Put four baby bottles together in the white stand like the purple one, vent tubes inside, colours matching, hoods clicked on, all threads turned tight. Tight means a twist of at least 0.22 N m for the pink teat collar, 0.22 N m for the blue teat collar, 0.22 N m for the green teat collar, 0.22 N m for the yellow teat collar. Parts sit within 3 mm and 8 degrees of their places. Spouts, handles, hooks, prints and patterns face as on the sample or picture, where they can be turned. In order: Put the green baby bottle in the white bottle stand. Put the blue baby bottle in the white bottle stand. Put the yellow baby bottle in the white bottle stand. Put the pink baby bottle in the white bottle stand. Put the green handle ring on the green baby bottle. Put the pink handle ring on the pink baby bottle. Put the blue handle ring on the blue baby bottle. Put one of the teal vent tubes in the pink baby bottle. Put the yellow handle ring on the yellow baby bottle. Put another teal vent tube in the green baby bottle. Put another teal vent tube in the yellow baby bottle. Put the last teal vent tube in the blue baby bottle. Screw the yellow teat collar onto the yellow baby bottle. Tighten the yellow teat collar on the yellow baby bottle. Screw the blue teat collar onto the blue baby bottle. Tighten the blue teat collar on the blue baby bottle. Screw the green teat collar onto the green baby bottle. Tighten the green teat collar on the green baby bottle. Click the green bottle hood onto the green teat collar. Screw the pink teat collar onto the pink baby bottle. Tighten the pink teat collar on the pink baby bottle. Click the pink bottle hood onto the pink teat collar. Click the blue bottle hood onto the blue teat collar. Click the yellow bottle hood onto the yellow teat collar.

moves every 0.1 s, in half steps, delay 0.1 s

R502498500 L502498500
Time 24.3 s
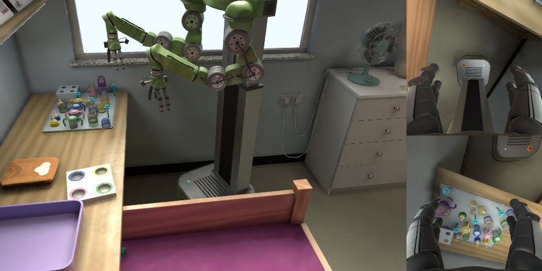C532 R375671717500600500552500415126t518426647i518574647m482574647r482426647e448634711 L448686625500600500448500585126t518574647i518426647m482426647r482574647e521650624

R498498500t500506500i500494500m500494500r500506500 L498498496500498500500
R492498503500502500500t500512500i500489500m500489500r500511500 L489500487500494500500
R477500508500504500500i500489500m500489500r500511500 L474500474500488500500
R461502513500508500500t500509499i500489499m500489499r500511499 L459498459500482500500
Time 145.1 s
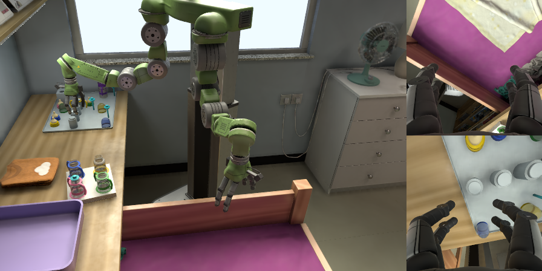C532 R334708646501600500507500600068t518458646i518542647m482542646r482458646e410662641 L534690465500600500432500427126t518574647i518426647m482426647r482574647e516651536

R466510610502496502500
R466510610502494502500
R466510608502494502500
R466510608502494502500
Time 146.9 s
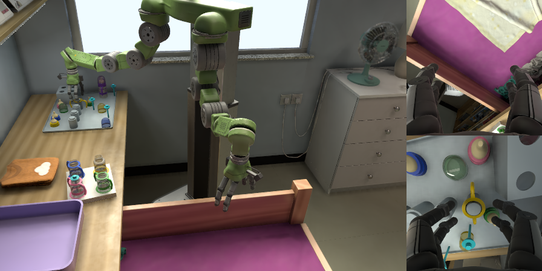C532 R316717698500600500498500600068t518458646i518542647m482542646r482458646e387649667 L534690465500600500432500427126t518574647i518426647m482426647r482574647e516651536

hold
hold
R502498498
hold
R502506500t500505500i500495500m500495500r500505500
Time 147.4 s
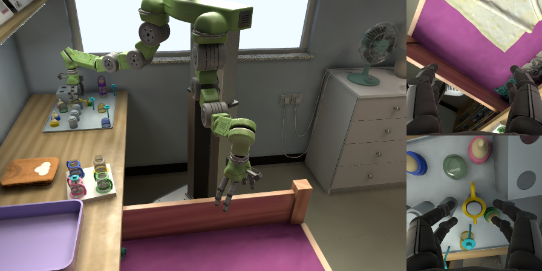C532 R317717697500600500498500600068t518458646i518542647m482542646r482458646e387650667 L534690465500600500432500427126t518574647i518426647m482426647r482574647e516651536

R502520500t500511500i500489500m500489500r500511500
R502526500t500512500i500488500m500488500r500512500
R502518500t500512500i500488500m500488500r500512500
R502506500t500511500i500488500m500488500r500512500
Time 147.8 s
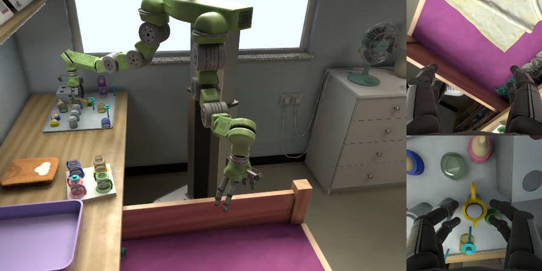C532 R317720697500600500498500600056t518465646i518536647m482536646r482464646e387650667 L534690465500600500432500427126t518574647i518426647m482426647r482574647e516651536

Rt500503499i500495499m500495499r500505499
Rt500501500i500498500m500499500r500501500
Rt500502499i500496499m500496499r500504499
Rt500507499i500491498m500491498r500510498
Rt500510498i500485496m500486496r500515496
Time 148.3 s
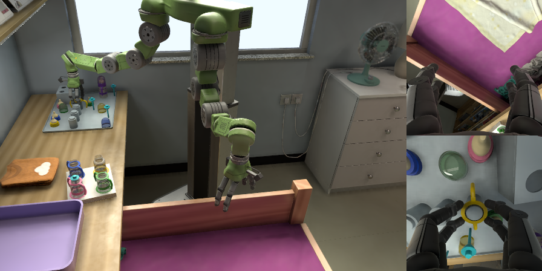C532 R317722697500600500498500600036t518474646i518526647m482526646r482473646e387651667 L534690465500600500432500427126t518574647i518426647m482426647r482574647e516651536

hold
hold
R502496500
R502490500
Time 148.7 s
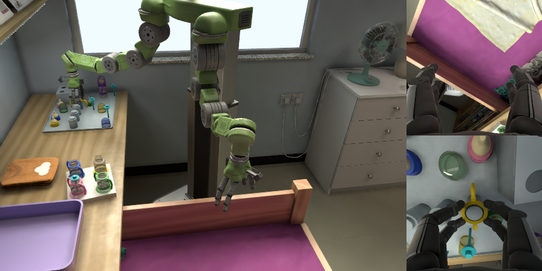C532 R317722697500600500498500600033t519476646i518525646m482524646r482475646e387651667 L534690465500600500432500427126t518574647i518426647m482426647r482574647e516651536

R502482500
R502472500
R502468498
R502472498
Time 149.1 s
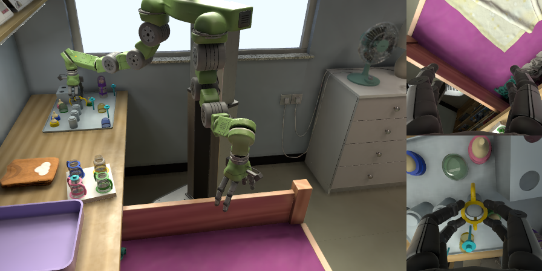C532 R317718697500600500498500600033t519476646i518525646m482524646r482475646e387650667 L534689465500600500432500427126t518574647i518426647m482426647r482574647e516651536

R502478500
hold
hold
hold
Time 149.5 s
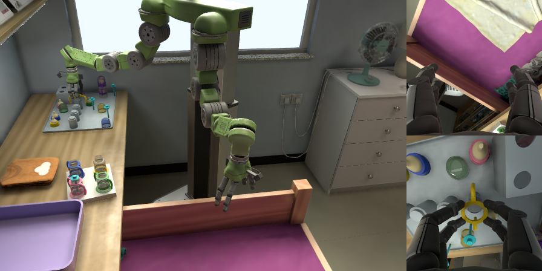C532 R317714697500600500498500600033t519476646i518525646m482524646r482475646e388649666 L534690465500600500432500427126t518574647i518426647m482426647r482574647e516651536

hold
R502488498
R502474496
R505456488
R510444473500504500500
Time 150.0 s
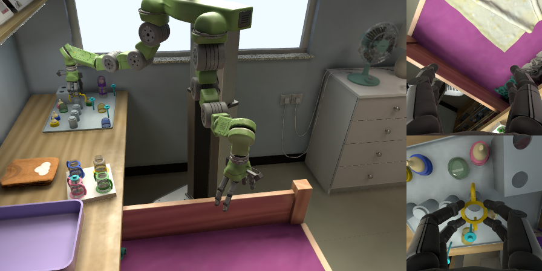C532 R317711697500600500498500600033t519476646i518525646m482524646r482475646e388649666 L534689465500600500432500427126t518574647i518426647m482426647r482574647e516651536

R517450441500508498500
R525464410500508498500
R528476392500510500500
R529480388500512500500
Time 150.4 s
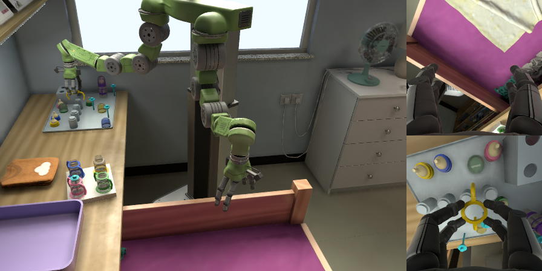C532 R320702683500600500503500600033t519476646i518525646m482524646r482475646e392650660 L534689465500600500432500427126t518574647i518426647m482426647r482574647e516651536

R530484390500512498500
R530486390498512498500
R528486390498512498500
R528484390498512498500
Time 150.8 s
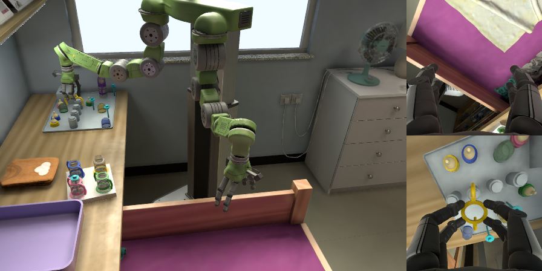C532 R327699659499600501512500599033t519476646i518525646m482524646r482475646e400654649 L534690465500600500432500427126t518574647i518426647m482426647r482574647e516651536

R529484388498514498500
R529484388498512500500
R530484390498512500500
R530486392498512498500
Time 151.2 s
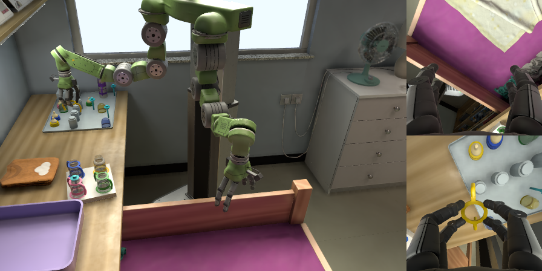C532 R332696638500600500520500598033t519476646i518524646m482524646r482475646e406655640 L534690465500600500432500427126t518574647i518426647m482426647r482574647e516651536

R530486392500512498500
R532484392500512500500
R536484394498512500500
R538484395498512500500
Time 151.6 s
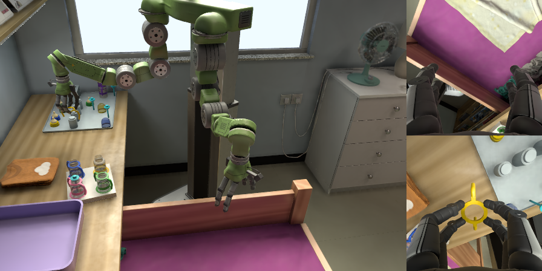C532 R339692612500600501530499596033t519476646i518524646m482524646r482475646e409655632 L534690465500600500432500427126t518574647i518426647m482426647r482574647e516651536

R542484397498512500500
R546484399498512500500
R552484402498512500500
R557484404498512498500
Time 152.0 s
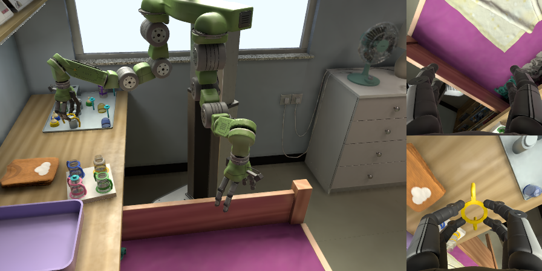C532 R347689592499600501537500593033t519476646i518524646m482524646r482475646e412654624 L534690465500600500432500427126t518574647i518426647m482426647r482574647e516651536

R563484409498512498500
R567484411498512500500
R573484415498512500500
R576484420498510500500
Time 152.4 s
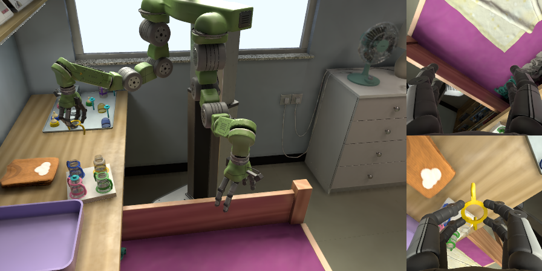C532 R363686569499600500546500589033t519476646i518524646m482524646r482475646e417652617 L534690465500600500432500427126t518574647i518426647m482426647r482574647e516651536

R580486422498510500500t500508497i501487496m501489497
R582490424500512498500
R584502428500512498500
R579520434498512498500
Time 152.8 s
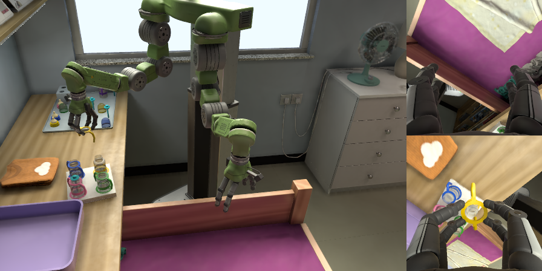C532 R380683552500600501554500584032t519476646i518524646m482524646r482475646e423649611 L534690465500600500432500427126t518574647i518426647m482426647r482574647e516651536

R558554454498508500500
R532584474498504500500
R515592491
R506578498
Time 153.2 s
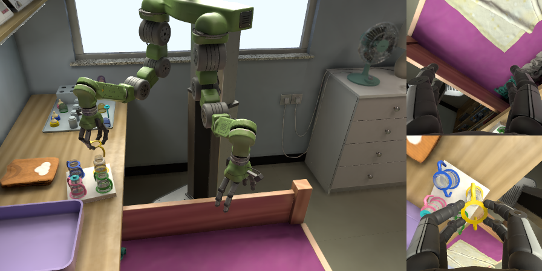C532 R391697543500600501558499582032t519476646i518524646m482524646r482475646e427658606 L534690465500600500432500427126t518574647i518426647m482426647r482574647e516651536

R502554502
R502530502
R502512502
Rt499508498i501487496m501489498r501512497
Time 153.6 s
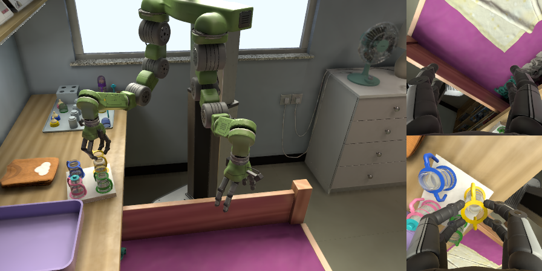C532 R392707543500600500558500582032t519476646i518524646m482524646r482475646e428666607 L534690465500600500432500427126t518574647i518426647m482426647r482574647e516651536

Ri501487496m501489498r501512497
R498500504i501487496m501489497r501512496
Ri501487496m501488497r501512497
R500506504i501487496m501488497r501512497
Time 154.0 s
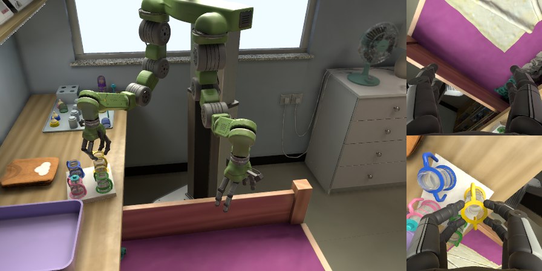C532 R392707543500600500558500582032t518476646i518524646m482525646r482475646e428667607 L534690465500600500432500427126t518574647i518426647m482426647r482574647e516651536

R500512506i501487496m501489497r501512497
R500512506i501487496m501489497r501512496
R500510504i501487496m501489497r501512496
R500508502i501487496m501489497r501512496
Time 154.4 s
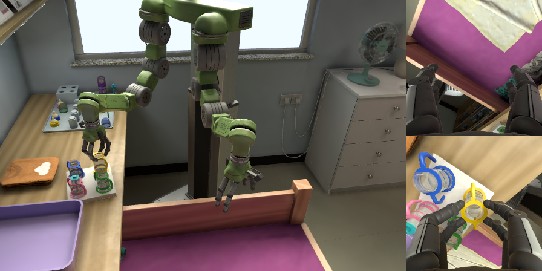C532 R391710543500600500558500582032t518476646i518524646m482524646r482475646e428668608 L534690465500600500432500427126t518574647i518426647m482426647r482574647e516651536

R500506502i501487497m501489497r501512497
R500502502i501487496m501489497r501512497
Ri501487496m501489497r501512497
Ri501487496m501489497r501512497
Ri501487497m501489497r501512497
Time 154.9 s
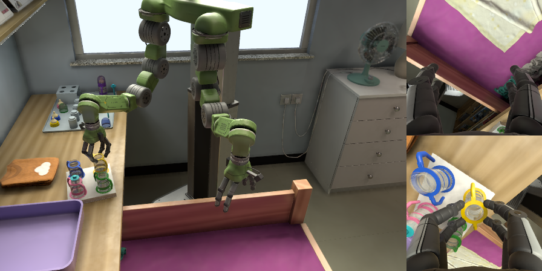C532 R391711543500600500558500582032t518476646i518524646m482524646r482475646e428669608 L534690465500600500432500427126t518574647i518426647m482426647r482574647e516651536

Ri501487497m501489497r501512497
Ri501487497m501489497r501512497
R500500504i501487496m501489497r501512497
Ri501487496m501489497r501512497
R500500504i501487496m501489497r501512497
Ri501487496m501489497r501512497
Ri501487496m501489497r501512497
Ri502487496m502489497r502512497
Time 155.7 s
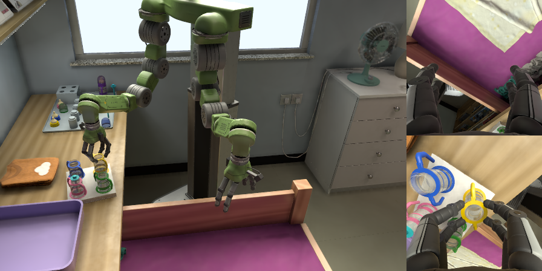C532 R391711544500600500558500582032t518476646i518524647m482524646r482475646e428669608 L534690465500600500432500427126t518574647i518426647m482426647r482574647e516651536

R500504502i502488496m502489497r502512497
R500512502i502488496m502489497r502512497
R500516504i502488496m502489497r502513497
R500514504i502488496m502489497r502512496
R502508502i502487496m502489496r502512496
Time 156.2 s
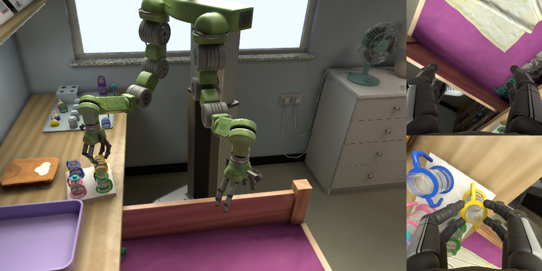C532 R391713544500600500558500582032t518476646i518524646m482524646r482475646e428670609 L534690465500600500432500427126t518574647i518426647m482426647r482574647e516651536

R502502502i502487496m502489496r502512496
Ri502487496m502489497r502512497
Ri502487496m502489497r502512497
Ri502487496m502489497r502512497
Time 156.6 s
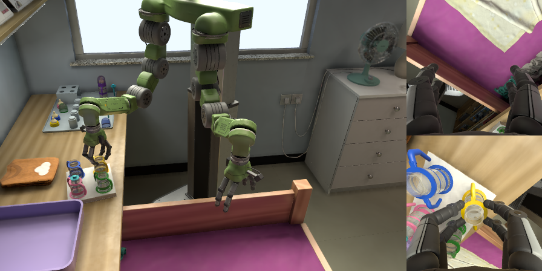C532 R391715544500600500558500582032t518476646i518524646m482524646r482475646e428670609 L534690465500600500432500427126t518574647i518426647m482426647r482574647e516651536

Rt500504499i501494499m501494499r501506499
R500502502t501500500i500500501m500499500r500501500
Rt500499500i500501500m500501500r500499500
R500500504t500498500i500501500m500502500r500499500
R500494504t499498500i500502499m500502500r500498500
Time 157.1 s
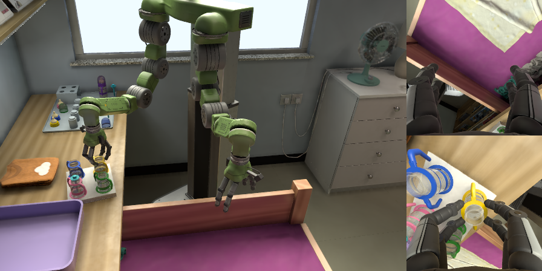C532 R391715543500600500558500582035t519475646i518526647m482526646r482474646e428670609 L534690465500600500432500427126t518574647i518426647m482426647r482574647e516651536

R500482504t500497500i500502500m500503500r500498500
R500464504t500495500i500506500m500505500r500495500
R498442506t500495500i500505500m500505500r500495500
R488432523t500497500m500503500r500497500
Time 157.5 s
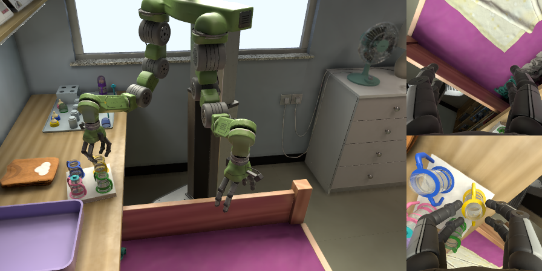C532 R391710544500600500558500582043t519470646i518530647m482530646r482470646e428669609 L534690465500600500432500427126t518574647i518426647m482426647r482574647e516651536

R472436550i500501500
R458454577
R449476594
R444494602
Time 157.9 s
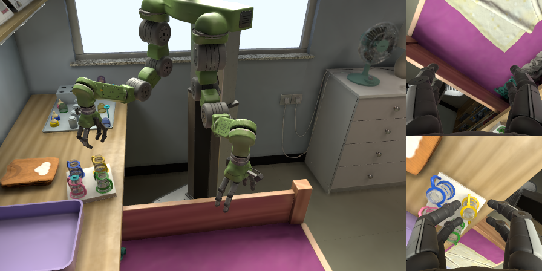C532 R386699553500600499558501582048t519468646i518532647m482531646r482468646e427663613 L534690465500600500432500427126t518574647i518426647m482426647r482574647e516651536

R442500602
R444502602
R444500602502498500500
R444500602
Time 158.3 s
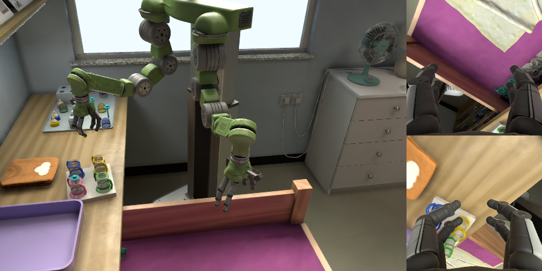C532 R372698577500600499558500582047t519468646i518532647m482531646r482468646e427662623 L534690465500600500432500427126t518574647i518426647m482426647r482574647e516651536

R444500602
R446502604
R448500606
R454500607
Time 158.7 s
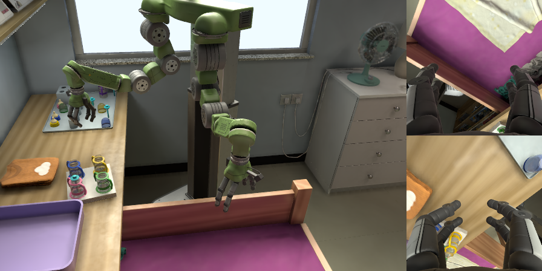C532 R361698595500600499557500582047t519468646i518532647m482531646r482468646e425660630 L534690465500600500432500427126t518574647i518426647m482426647r482574647e516651536

R458500607
R464500610502498500500
R469500612
R475498614
